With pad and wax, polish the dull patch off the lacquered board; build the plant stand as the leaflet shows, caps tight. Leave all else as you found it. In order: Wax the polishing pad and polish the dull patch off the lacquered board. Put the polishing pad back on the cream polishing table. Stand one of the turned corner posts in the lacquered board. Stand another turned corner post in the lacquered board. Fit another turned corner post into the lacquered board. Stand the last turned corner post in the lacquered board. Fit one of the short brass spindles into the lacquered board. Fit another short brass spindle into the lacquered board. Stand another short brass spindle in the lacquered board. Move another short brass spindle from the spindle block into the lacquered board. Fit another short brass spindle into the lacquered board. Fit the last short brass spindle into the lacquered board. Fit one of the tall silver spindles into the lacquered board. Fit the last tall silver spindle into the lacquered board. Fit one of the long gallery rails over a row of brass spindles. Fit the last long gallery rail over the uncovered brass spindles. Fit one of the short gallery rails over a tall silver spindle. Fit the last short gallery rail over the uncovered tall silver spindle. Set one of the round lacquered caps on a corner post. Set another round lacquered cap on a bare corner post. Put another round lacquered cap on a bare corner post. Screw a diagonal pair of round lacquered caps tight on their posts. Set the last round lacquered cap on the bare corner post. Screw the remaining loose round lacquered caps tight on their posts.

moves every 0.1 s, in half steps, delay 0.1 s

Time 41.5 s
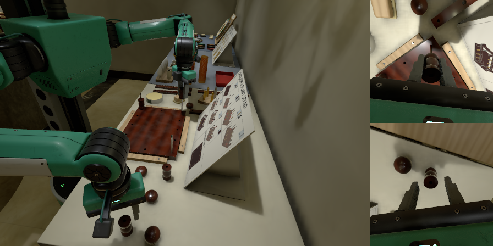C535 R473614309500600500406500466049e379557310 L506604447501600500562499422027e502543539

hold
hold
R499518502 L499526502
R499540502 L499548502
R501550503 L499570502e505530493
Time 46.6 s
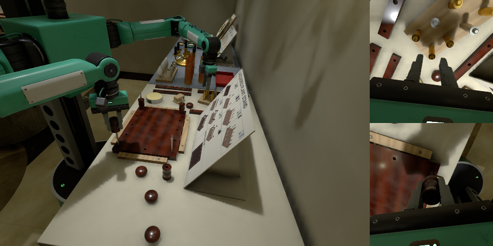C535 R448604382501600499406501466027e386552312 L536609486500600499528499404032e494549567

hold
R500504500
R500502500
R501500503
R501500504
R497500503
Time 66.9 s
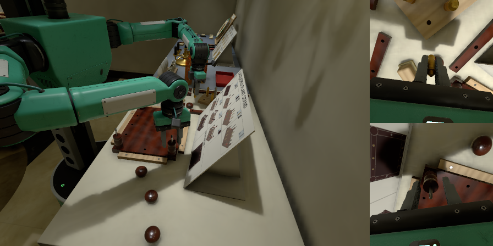C535 R497611374500600499406500467043e417556328 L521614476501600500528499404014e495550565

R477458420500518500500 L412494438
R471466412500522500500 L413496434
R467468412500522500500 L414496432
R462468415500522500500e448486473 L415498433e520496424
R457468417500524500500e445484475 L418498431e517492419
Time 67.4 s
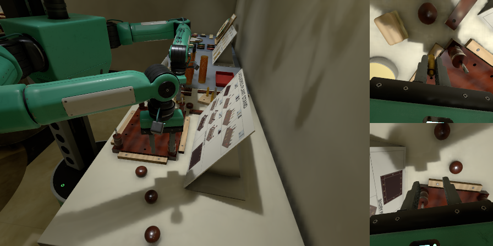C535 R491600352500600500401500484043e405552320 L497614458501600500528499404014e500549551

R453468422500522500500 L421498430e514492416
R448468423500522500500 L421500428
R445468426498522499500 L423500424
R439470432498522499500 L425500423
R435470437500520500500 L430500423
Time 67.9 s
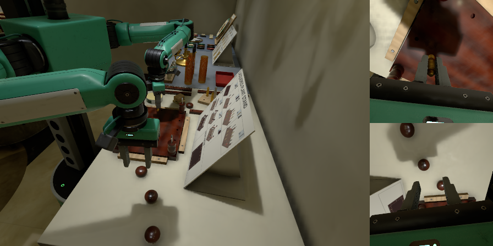C535 R477592331501600500400501505043e387549313 L476614437501600500528500404014e503547527

R432470440500520500500 L430500423e490502395
R431474449499516502500 L433502419e484498395
R432478457499512502500 L435502418
R439484468500508500500 L443502421
R450492480 L450504425
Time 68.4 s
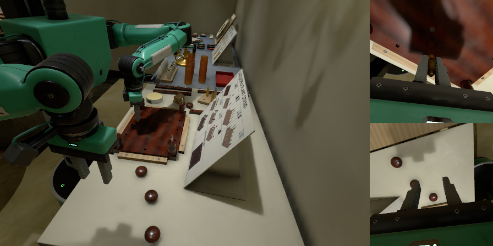C535 R459586316501600500402501521043e369549309 L458615415501600500528500404014e500547498

R469496491 L460508433
L470510445
L483506471
L494500494
hold
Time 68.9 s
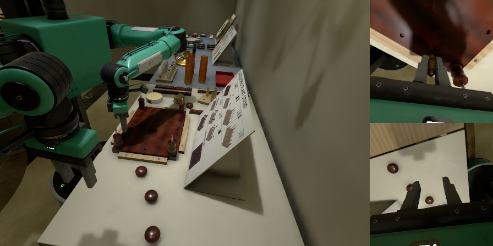C535 R454585314501600500402501521043e362550308 L451617400501600500528500404014e494550481

L501498504500500500500
L499498502
hold
R499498504
hold
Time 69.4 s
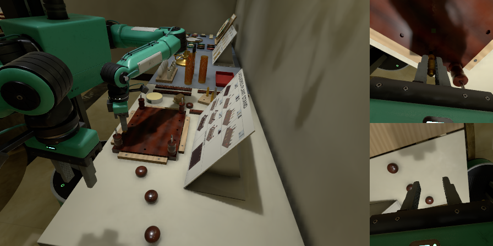C535 R454585314501600500402501521043e362550308 L451617400501600500528500404014e494550480

hold
hold
L501502503
L502506505
L502508505
L501508503
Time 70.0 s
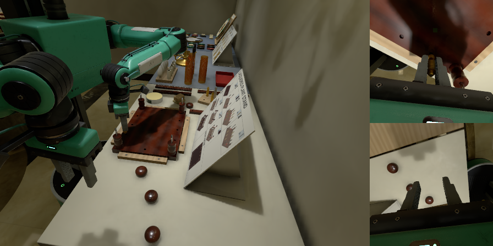C535 R454585314501600500402501521043e362550308 L451618401500600500528500404014e494551481

L499510502
L499510504e499500497
L499510504
L499508502
L499504502
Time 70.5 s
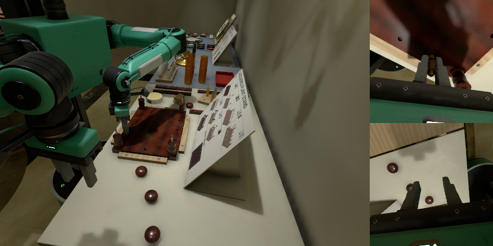C535 R454585314501600500402501521043e362550308 L451621401501600500528500404014e494551481

hold
hold
L499500502500500500514
hold
hold
R499496504
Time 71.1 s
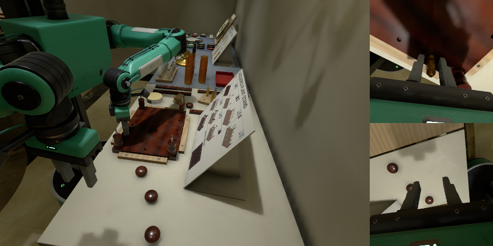C535 R454585314501600500402501521043e362550308 L451622401500600500528500404028e494552481

L497482503
L497452503
L506430508
L519422519
L541434535
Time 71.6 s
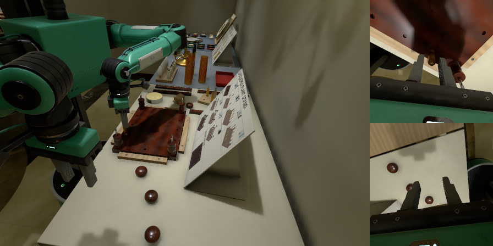C535 R454585314501600500402501521043e362549308 L452611402501600500528499404028e494548482

L564458554
L576476567e526486583
L579484570
L581488571
L581494571
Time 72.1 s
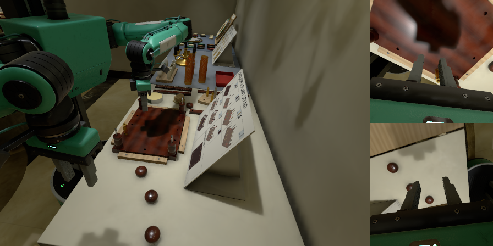C535 R454585314501600500402501521043e362549308 L471602417500600499528499404028e500542501

L582494569
L582496569
L581496571e503502577
L581496571e499500576
L581496571500500500503e497504571
